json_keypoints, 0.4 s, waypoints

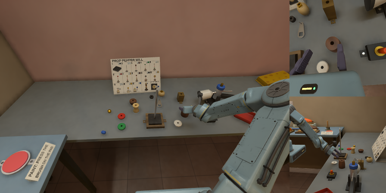R 620 -160 105, 79 -3 -61, -2 -100 2, 72. Camera 24 180 739, 75 -3 -66, -5 -100 0
{"arm": {"points": [525.2, -156.4, 178.7, 621.0, -113.8, 104.5, 619.3, -205.4, 106.2]}}

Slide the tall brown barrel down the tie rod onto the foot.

{"arm": {"points": [518.4, -170.0, 159.7, 617.0, -127.4, 89.2, 615.3, -219.0, 90.9]}}
